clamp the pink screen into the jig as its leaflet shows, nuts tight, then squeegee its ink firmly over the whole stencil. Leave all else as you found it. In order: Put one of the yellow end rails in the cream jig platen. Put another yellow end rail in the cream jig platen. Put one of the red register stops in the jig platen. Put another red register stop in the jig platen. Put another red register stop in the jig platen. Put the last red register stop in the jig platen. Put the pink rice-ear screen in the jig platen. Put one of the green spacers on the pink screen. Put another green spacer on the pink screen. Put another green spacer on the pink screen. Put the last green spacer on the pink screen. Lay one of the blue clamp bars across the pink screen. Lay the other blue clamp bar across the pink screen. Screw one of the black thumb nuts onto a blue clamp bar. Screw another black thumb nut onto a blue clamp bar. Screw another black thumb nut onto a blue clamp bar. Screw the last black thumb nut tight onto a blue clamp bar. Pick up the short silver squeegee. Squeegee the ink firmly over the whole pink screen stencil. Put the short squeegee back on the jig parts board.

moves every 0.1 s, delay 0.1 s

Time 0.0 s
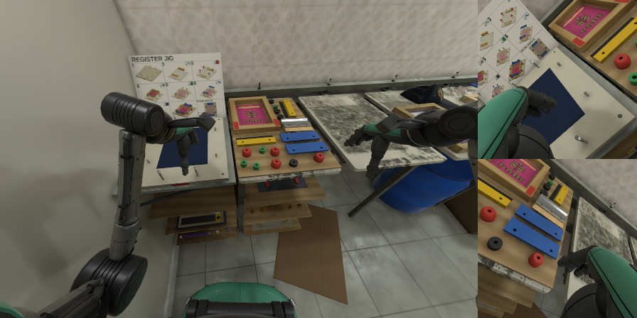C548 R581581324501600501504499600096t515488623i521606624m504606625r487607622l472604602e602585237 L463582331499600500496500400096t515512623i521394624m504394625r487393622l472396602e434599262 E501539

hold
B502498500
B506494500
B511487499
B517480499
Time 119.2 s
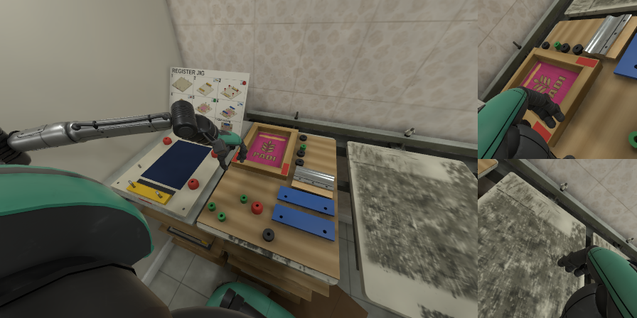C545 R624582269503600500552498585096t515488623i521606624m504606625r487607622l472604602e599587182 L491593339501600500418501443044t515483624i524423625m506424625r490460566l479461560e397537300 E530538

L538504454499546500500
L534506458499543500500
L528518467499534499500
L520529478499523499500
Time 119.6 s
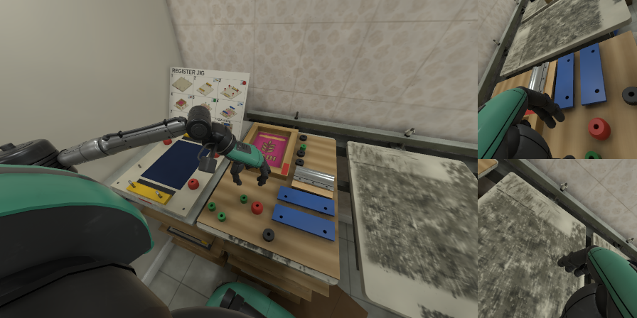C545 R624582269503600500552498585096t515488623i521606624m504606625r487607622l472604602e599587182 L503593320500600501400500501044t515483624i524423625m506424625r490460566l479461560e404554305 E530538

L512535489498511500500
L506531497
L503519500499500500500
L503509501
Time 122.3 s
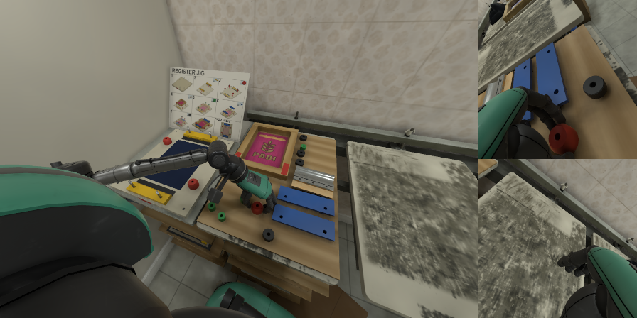C545 R624582269503600500552498585096t515488623i521606624m504606625r487607622l472604602e599587182 L507615314500600500402500522035t516478624i524428625m506428625r490460566l479461560e409566303 E530538

Lt499501500i500503500m500501500
Lt500493499m500502499
Lt502486497i499505499m500505498r500500497l500500498
Lt502480495i498507498m500508497l501500497
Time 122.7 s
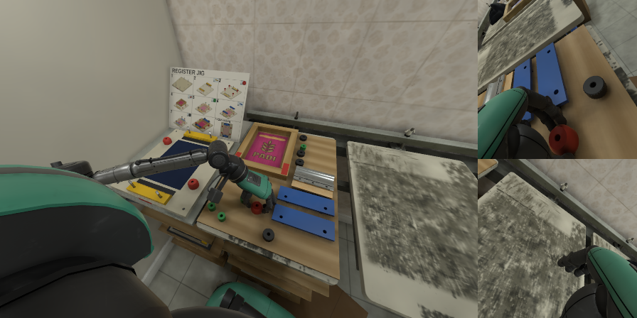C545 R624582269503600500552498585096t515488623i521606624m504606625r487607622l472604602e599587182 L507615314500600500402500522033t515479625i524431626m506430626r490460566l479461560e409566303 E530538

Lt502482495r500500497
L503496501t502482496i499510498m499510497r500500497l501499497
L503484501r500500497
L503471501r500500497l500500498
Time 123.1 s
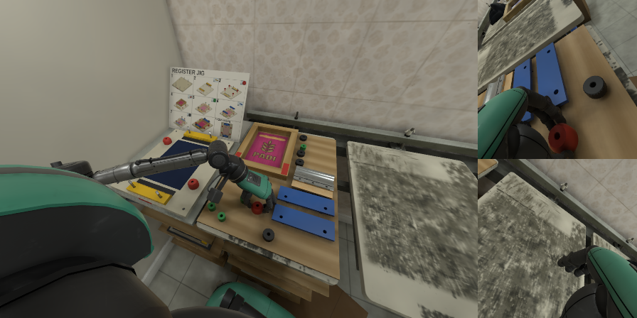C545 R624582269503600500552498585096t515488623i521606624m504606625r487607622l472604602e599587182 L507615314500600500402500522030t515476624i524430626m506431625r490460562l479461556e409565303 E530538

L503463502m500509497r500500497l500500498
L497461508499500500500
L487465517499499500500r500499498l500499498
L477476526499498500500
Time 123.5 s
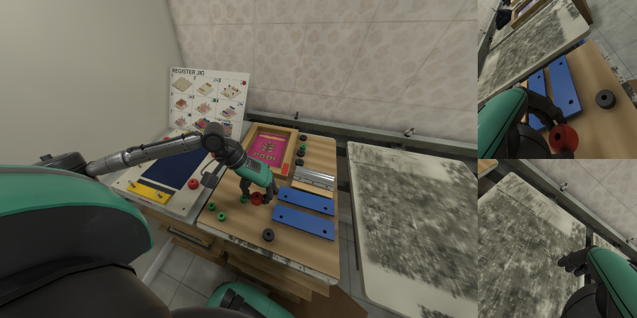C545 R624582269503600500552498585096t515488623i521606624m504606625r487607622l472604602e599587182 L506600315501600500402500521030t515476625i524431626m506431625r490460559l479460553e408560305 E530538

L470490532498497500500
L471499533498497500500r499499499l500499499
L478502528499498500500
L489502519
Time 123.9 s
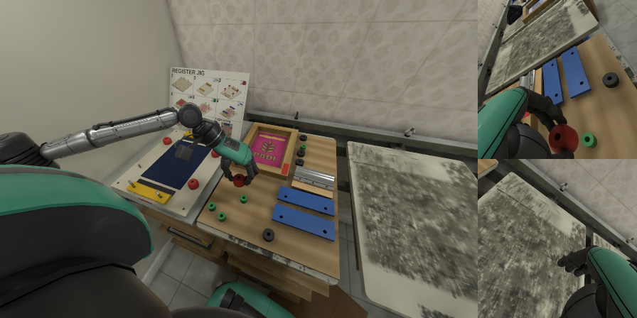C545 R624582269503600500552498585096t515488623i521606624m504606625r487607622l472604602e599587182 L492593327501600499401501517030t515476625i525431626m506431625r490459558l479459552e399544301 E530538

L500502510500501501500r500499499
L507503503
hold
hold
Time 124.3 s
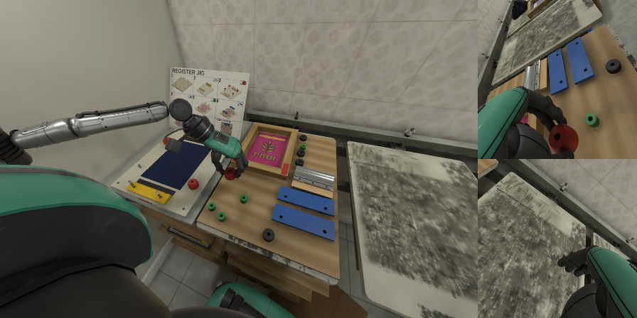C545 R624582269503600500552498585096t515488623i521606624m504606625r487607622l472604602e599587182 L487593332501600500401501515030t515476625i525431626m506431625r490458556l478459551e397536299 E530538

Li498509497r500499499
hold
L510503500
L511503500
hold
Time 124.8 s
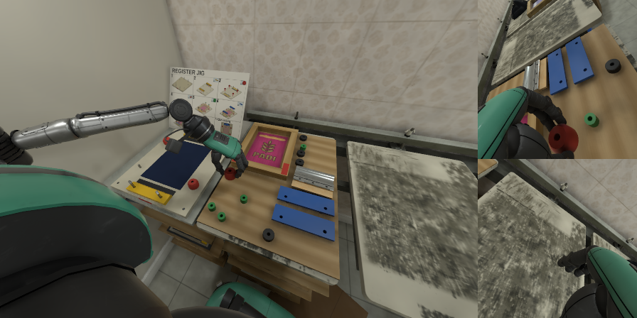C545 R624582269503600500552498585096t515488623i521606624m504606625r487607622l472604602e599587182 L487593332501600500401501515030t515476625i524431625m506431625r490457556l478459551e397537299 E530538

hold
hold
L508503500e493473490
Le493475490
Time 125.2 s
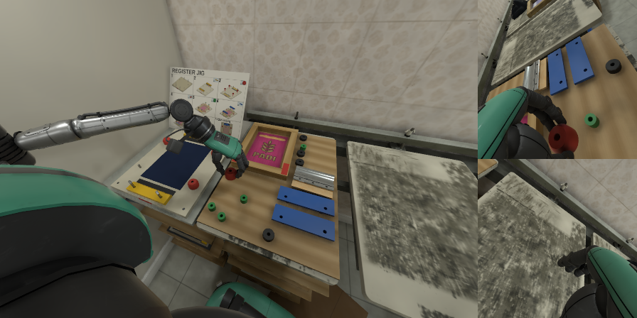C545 R624582269503600500552498585096t515488623i521606624m504606625r487607622l472604602e599587182 L488593332501600500401501515030t515476625i524431625m506431625r490457556l478459551e397537300 E530538

L506501501
L505503500499501501500e491477488
L505502500e490478487
L505502500e490480487
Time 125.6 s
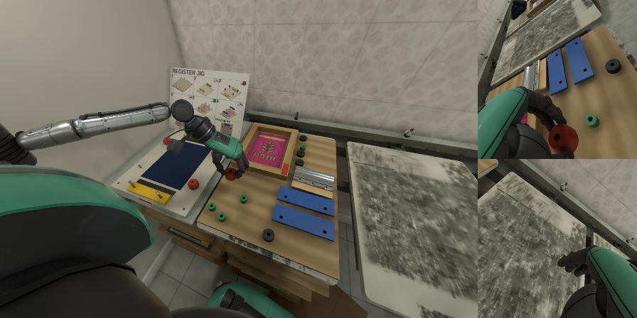C545 R624582269503600500552498585096t515488623i521606624m504606625r487607622l472604602e599587182 L488593332501600500401501515030t515476625i524431625m506431625r490457556l478459551e397538300 E530538

Le489480485
L503501500500500501500
Re502499504 Le489484484
L503501501
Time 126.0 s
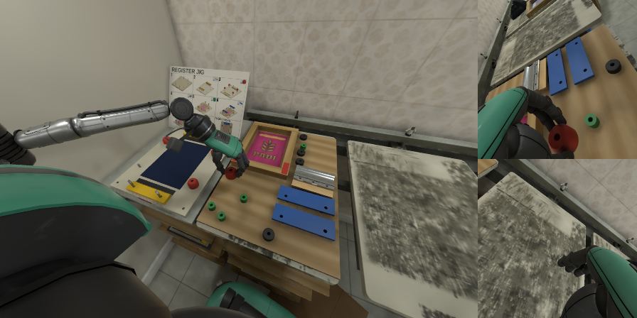C545 R624581269503600500552498585096t515488623i521606624m504606625r487607622l472604602e599587182 L487592332501600500401501515030t515476625i524431625m506431625r490457556l478459551e397537300 E530538

hold
Re501499503 Le488490483
hold
L503501501
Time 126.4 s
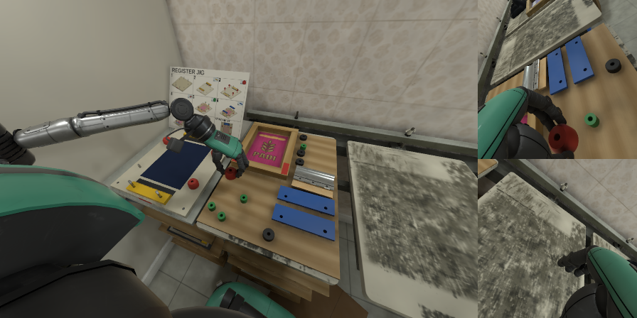C545 R624582269503600500552498585096t515488623i521606624m504606625r487607622l472604602e599587183 L487593332500600500401500515030t515476625i524431625m506431625r490457556l478459551e397537300 E530538

Re503498503 Le488496482
hold
hold
hold
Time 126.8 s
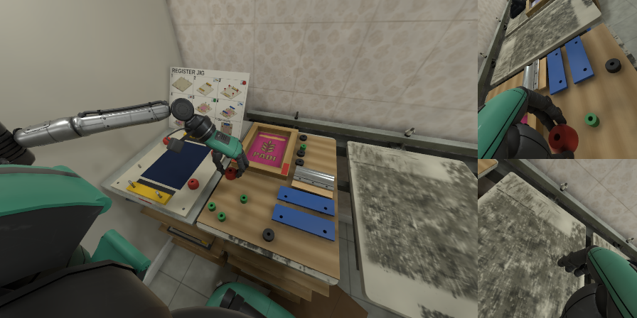C545 R624582269503600500552498585096t515488623i521606624m504606625r487607622l472604602e599587182 L488593332501600500401501515030t515476625i524431625m506431625r490457556l478459551e397536300 E530538

Le488500480
Re503498502
Lt501481495m500508498e488499480
L502500501e487498480
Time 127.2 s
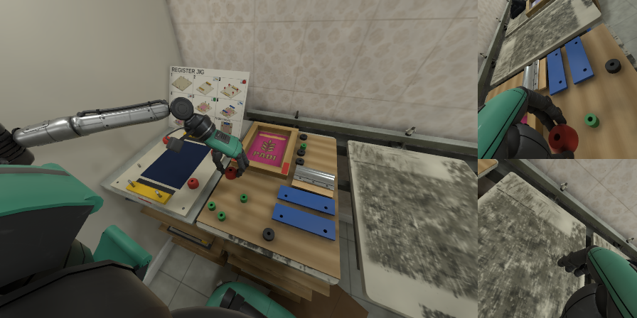C545 R624582269503600500552498585096t515488623i521606624m504606625r487607622l472604602e599587182 L487592332501600500401501515030t515476625i524431625m506431625r490457556l478459551e397536300 E530538

L501502501500500501500e488500480
Re502498504 Le487508480
hold
Re501498503 L504502501e488513481
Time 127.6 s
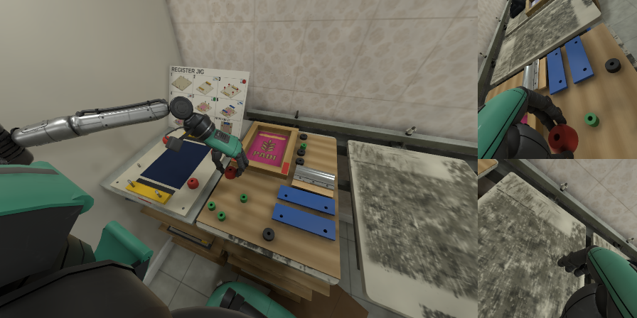C545 R624581269503600500552498585096t515488623i521606624m504606625r487607622l472604602e599587182 L487592332500600500401500515030t515476624i524431625m506431626r490457556l478459551e397536300 E530538

Le489516481
L506502501
hold
hold
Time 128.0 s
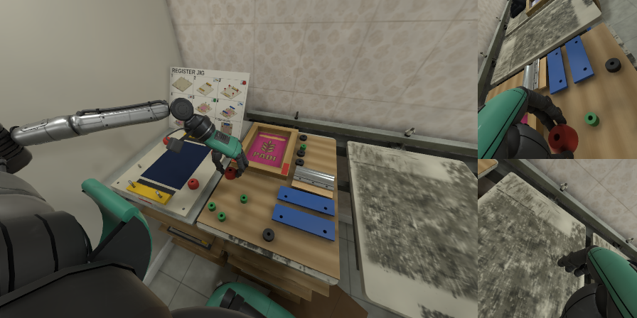C545 R624582269503600500552498585096t515488623i521606624m504606625r487607622l472604602e599587183 L488593332501600500401501515030t515476624i524431625m506431626r490457556l478459551e397535300 E530538

hold
hold
L491501509500496500500
L480501517500492500500
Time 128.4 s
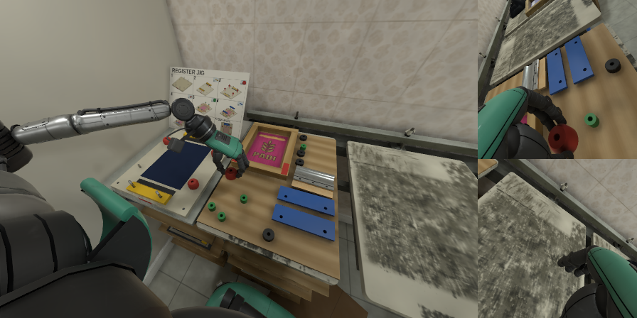C545 R624582269503600500552498585096t515488623i521606624m504606625r487607622l472604602e599587182 L488593332500600500401500515030t515476624i524431625m506431626r490457556l478459551e398534301 E530538

L469501524500488500500
L464500526500486501500e480527459
L462501527500484501500e482522459
L461501526500483501500
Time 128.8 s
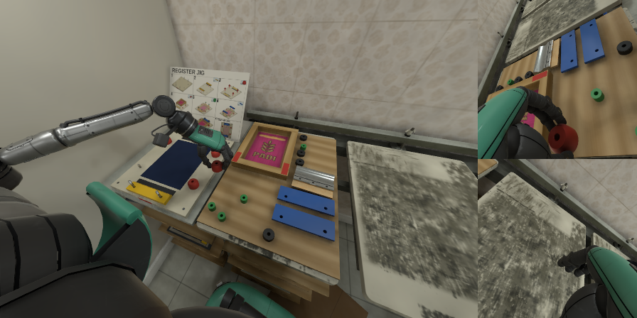C545 R624582269503600500552498585096t515488623i521606624m504606625r487607622l472604602e599587182 L474593341501600500400501498030t515476624i524431625m506431626r490457556l478459551e392542292 E530538

L464500524501482501500
L466501520500482501500
L468501517500481501500
L470501515500481501500e493519467
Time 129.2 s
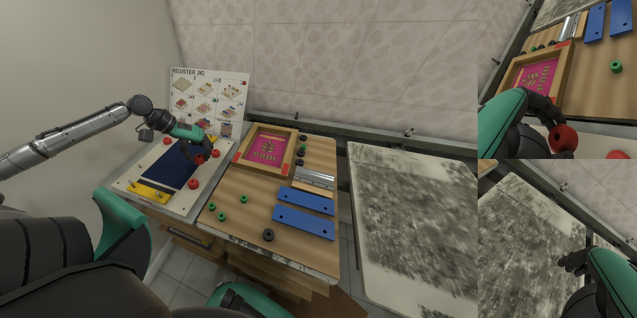C545 R624582269503600500552498585096t515488623i521606624m504606625r487607622l472604602e599587183 L458593350501600500404501472030t515476624i524431625m506431626r490457556l478459551e388546283 E530538

L472501513500481501500
L473501512500482501500
L474501510500482501500
L476500509500481501500
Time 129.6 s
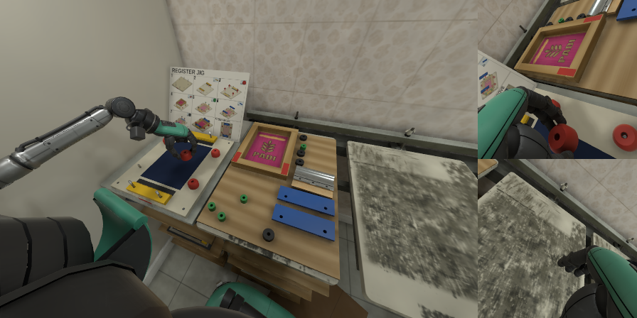C545 R624582269503600500552498585096t515488623i521606624m504606625r487607622l472604602e599587182 L446593355501600500414501448030t515476624i524431625m506431626r490457556l478459551e386550275 E530538

L477500508500481501500
L478501507500481501500e499512476
L479501506500481501500
L480501505500481501500
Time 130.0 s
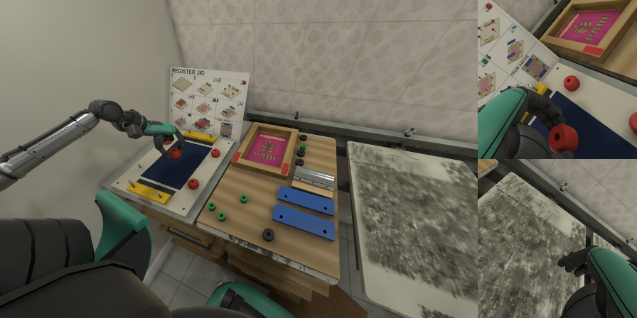C545 R624582269503600500552498585096t515488623i521606624m504606625r487607622l472604602e599587183 L435593358501600500431501427030t515476624i524431625m506431626r490457556l478459551e385551269 E530538

L479501504500482501500
L480500504500482501500
L480500504500481501500e501508483
L481501504500481501500
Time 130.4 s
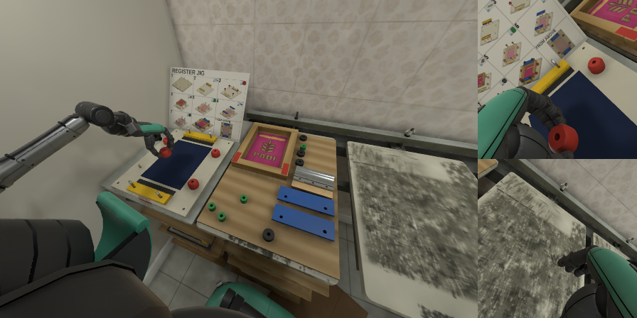C545 R624582269503600500552498585096t515488623i521606624m504606625r487607622l472604602e599587183 L426593360500600500453500412030t515476624i524431625m506431626r490457556l478459551e384552264 E530538

L482501504500481500500
L482501504500482500500
L482501503500482501500
L483501502499481501500e501506488
